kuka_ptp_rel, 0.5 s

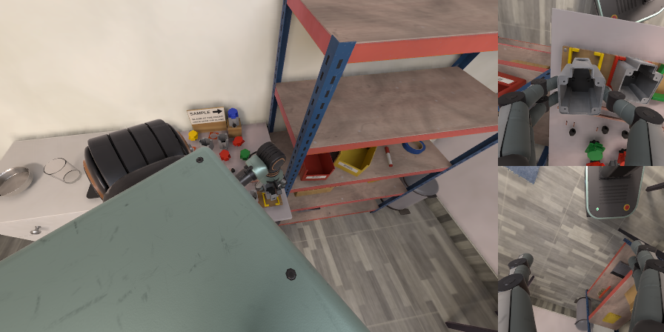R joints -46 9 138 6 -91 -83, 181 -256 99, 1 0 -100, 0 100 0, 126, tips 0 -75 146, 12 74 147, -12 74 147. L joints -11 8 117 11 -100 -19, 375 258 105, 10 -4 -99, -91 40 -11, 49, tips 0 33 145, 12 -33 146, -12 -33 147. Torso joints 927. Base. Head 51 57. Camera 94 53 795, 34 42 -84, 78 -63 0

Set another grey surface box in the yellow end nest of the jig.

R: PTP_REL {A1 -0.04, A2 0.19, A3 -0.01, A4 0.15, A5 0.07, A6 0.14}
L: PTP_REL {A1 -0.90, A2 -2.22, A3 -0.06, A4 -1.48, A5 0.49, A6 -5.99}
L: GRIP(34.0)
